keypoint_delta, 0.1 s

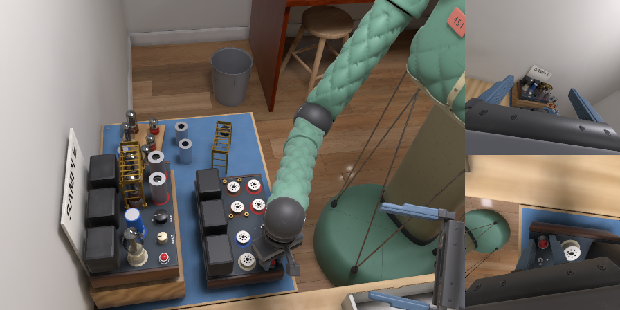R 141 991 462, 0 100 0, -87 0 -49, 29. L 232 543 271, -96 12 26, 20 -41 89, 110. Base. Camera 1061, 3 78 62, 100 -4 0

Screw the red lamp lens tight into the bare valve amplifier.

R501500499498499511501499489 L500500500500500500501499500 B500500500
